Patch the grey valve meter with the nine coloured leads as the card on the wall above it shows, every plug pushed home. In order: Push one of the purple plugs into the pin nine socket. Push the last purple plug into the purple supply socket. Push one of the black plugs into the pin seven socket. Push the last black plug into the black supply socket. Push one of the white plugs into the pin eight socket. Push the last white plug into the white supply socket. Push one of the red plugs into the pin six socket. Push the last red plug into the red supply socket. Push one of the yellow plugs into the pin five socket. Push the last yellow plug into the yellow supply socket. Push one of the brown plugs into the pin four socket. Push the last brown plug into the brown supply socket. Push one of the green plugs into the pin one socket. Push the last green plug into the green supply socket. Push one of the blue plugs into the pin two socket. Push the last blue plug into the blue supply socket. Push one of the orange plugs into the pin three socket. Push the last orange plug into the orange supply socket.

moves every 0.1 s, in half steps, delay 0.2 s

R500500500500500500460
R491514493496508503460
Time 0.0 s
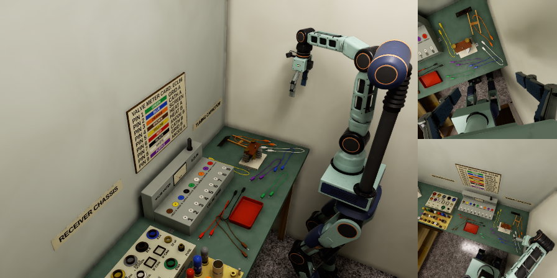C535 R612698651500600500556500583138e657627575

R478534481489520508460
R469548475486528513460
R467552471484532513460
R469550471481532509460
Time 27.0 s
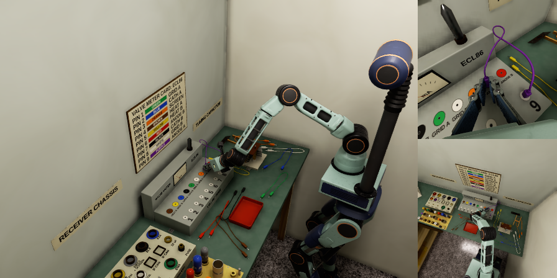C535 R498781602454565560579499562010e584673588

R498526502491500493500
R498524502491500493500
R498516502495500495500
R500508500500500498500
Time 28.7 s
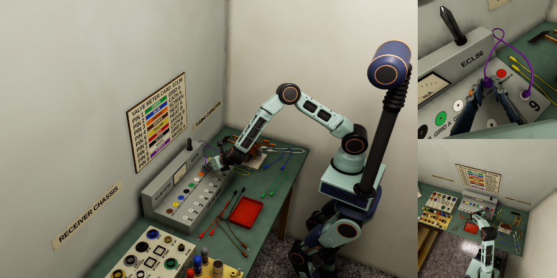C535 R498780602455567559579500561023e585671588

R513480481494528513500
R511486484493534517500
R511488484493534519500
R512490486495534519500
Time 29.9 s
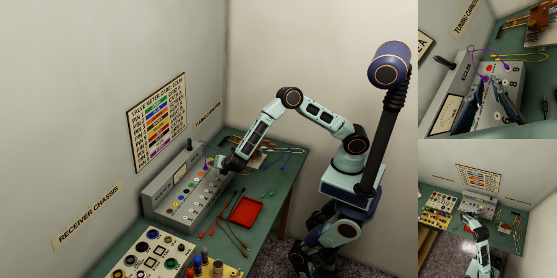C535 R508769590471560575592538505023e584670575

R516496485498530525500
R514496487498528525500
R514498487498528525500
R516498489499528527500
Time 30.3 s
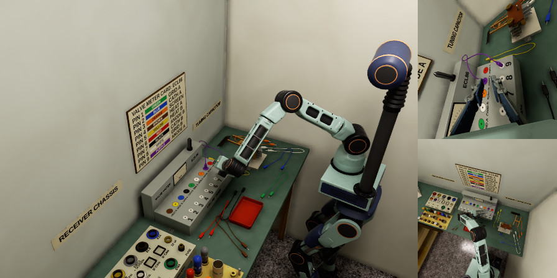C535 R512767586478557580581556482023e582672570

R516498487499528527500
R516500489499528527500
R516502489499528527500
R516502487499526527500
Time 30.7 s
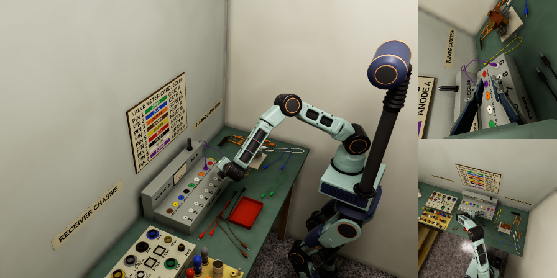C535 R515767584483554582566568468023e581674567

R516500487499528529500
R516502489499526527500
R517502491499526527500
R517504491499526529500e495512495
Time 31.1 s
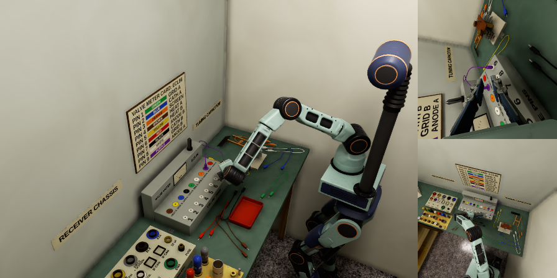C535 R519767581490552585539580455023e580676563

R516504489499526529500
R514504489499526529500
R514504489499526529500
R516506489499526527500
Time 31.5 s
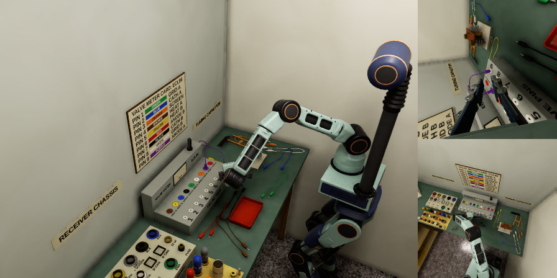C535 R522768579495551586515585450023e579678562

R515506491499526527500
R515508491499528529500
R515508491499526529500
R515508491499526527500
